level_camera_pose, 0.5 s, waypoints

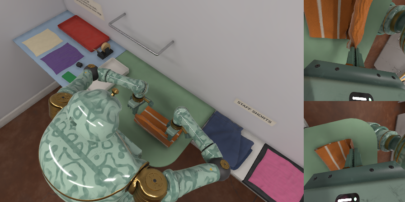R 98 1004 345, -22 94 -25, -62 -33 -71, 3. L -110 1003 511, -21 95 -24, -62 -32 -71, 3. Base. Camera 1129, 0 86 51, 100 1 0
R524751336478594475438467429003 L472751378479595476438468429003 B500500500

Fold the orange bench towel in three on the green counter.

R531756343472591469440459432000 L479756385474592470440460431000
